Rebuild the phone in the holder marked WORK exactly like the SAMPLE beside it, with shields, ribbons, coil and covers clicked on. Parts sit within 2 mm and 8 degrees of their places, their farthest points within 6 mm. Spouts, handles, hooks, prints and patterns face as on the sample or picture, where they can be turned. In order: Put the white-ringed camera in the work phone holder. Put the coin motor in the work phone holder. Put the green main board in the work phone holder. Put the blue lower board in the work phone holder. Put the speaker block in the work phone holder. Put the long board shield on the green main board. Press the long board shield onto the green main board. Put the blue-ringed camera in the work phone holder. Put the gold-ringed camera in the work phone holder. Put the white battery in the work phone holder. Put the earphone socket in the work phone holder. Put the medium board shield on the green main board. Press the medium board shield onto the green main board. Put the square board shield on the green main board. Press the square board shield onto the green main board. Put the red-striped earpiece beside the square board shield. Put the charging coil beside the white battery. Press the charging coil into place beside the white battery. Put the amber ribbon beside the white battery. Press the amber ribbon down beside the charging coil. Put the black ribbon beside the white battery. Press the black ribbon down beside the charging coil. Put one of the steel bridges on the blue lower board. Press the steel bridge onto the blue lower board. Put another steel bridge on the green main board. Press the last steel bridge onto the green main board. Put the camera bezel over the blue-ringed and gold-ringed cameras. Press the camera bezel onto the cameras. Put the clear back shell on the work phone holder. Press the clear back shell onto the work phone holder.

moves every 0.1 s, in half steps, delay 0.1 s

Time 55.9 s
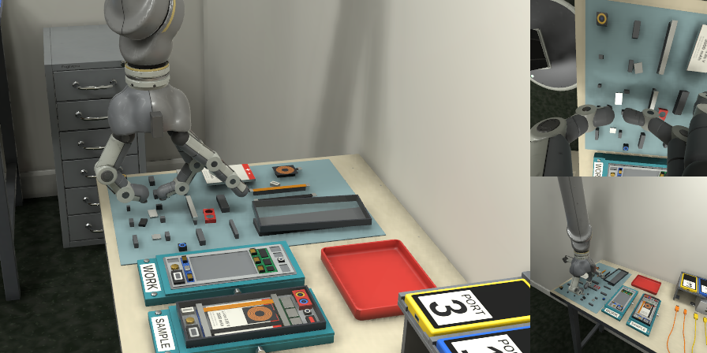C525 R461639520500600499596500530011t500482658i530619662m500516660r470624657e443472526

R499520504
R498512499
hold
hold
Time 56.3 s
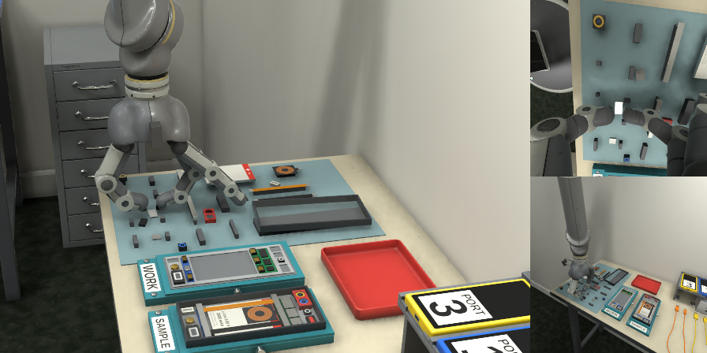C525 R461641520500600499595500530011t500482658i530619662m500516660r470624657e445474525

hold
R500504500
R500510500
R500512500
R500510500
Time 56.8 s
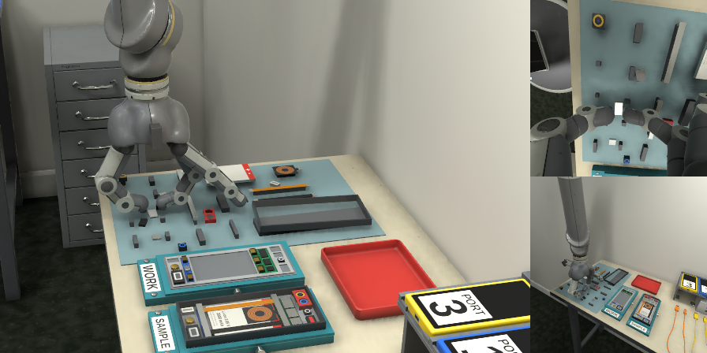C525 R461643520500600499595500530011t500482658i530619662m500516660r470624657e446476524

hold
hold
Ri500506494
Ri500503497
